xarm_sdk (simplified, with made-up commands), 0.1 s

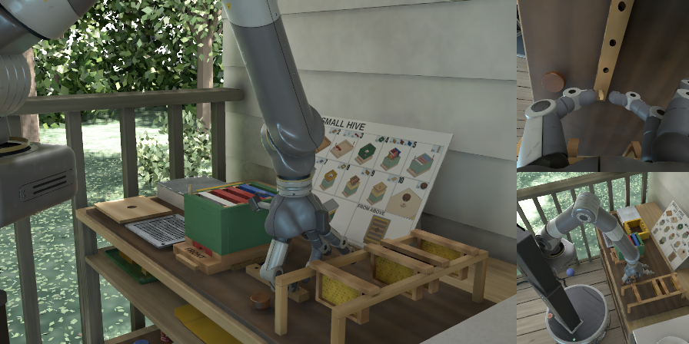R 316 -413 35, 8 -4 -100, 90 -43 9, 19, tips 0 -23 158, 30 125 157, 0 20 160, -30 124 157. Base. Camera -542 -611 445, 93 30 -23, 30 -95 0
arm.set_servo_cartesian([315.5, -413.2, 35.2, 175.1, -0.1, 64.2])
arm.set_gripper_position(108)
arm.move_thumb(0.0, -22.6, 157.6)
arm.move_index(30.3, 124.8, 157.0)
arm.move_middle(0.0, 20.0, 159.7)
arm.move_ring(-30.3, 124.5, 156.7)
base.move(0.0, 0.0, 0.0)

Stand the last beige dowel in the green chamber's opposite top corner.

arm.set_servo_cartesian([315.6, -413.1, 35.3, 175.1, 0.0, 64.2])
arm.set_gripper_position(61)
arm.move_thumb(0.0, -17.6, 157.6)
arm.move_index(30.3, 125.3, 156.2)
arm.move_middle(0.0, 16.0, 159.7)
arm.move_ring(-30.3, 124.5, 156.6)
base.move(0.2, 0.0, 0.0)
